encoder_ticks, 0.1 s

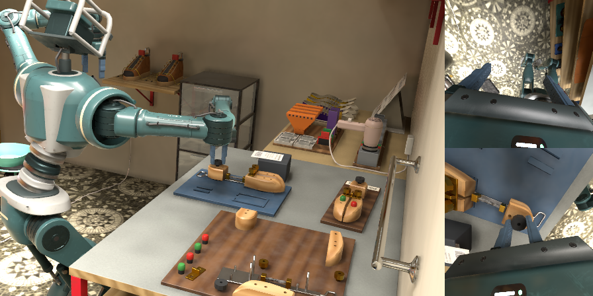R joints 89 50 -89 98 -91 90 166, 481 -250 82, 0 -1 -100, -88 47 0, 29. L joints 0 126 32 118 -44 95 -139, 301 288 316, 0 0 -100, 0 -100 0, 110. Torso joints 317. Base. Camera -756 -1481 728, 68 66 -32, 72 -69 7
3064,2622,1032,3161,1015,3077,3933,29,2046,3482,2407,3395,1548,3131,468,110,317,0,0,2048

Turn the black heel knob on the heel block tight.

3062,2621,1034,3159,1014,3077,3796,44,2046,3482,2407,3395,1548,3131,468,110,317,0,0,2048
